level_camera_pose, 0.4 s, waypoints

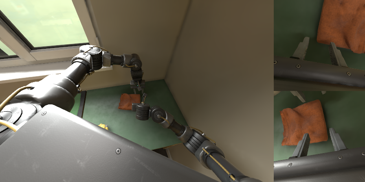R 16 617 334, -7 78 63, 100 9 -1, 50. L 17 620 455, 10 99 -5, -99 10 3, 50. Base. Head 22 53. Camera 712, 0 80 60, 100 0 0
R504654333493578563600509499050 L504655364510599495401510503050 B500500500 E500500

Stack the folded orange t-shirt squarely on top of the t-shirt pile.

R504671335495582556600509496050 L505672363491600500400491504050 E499500
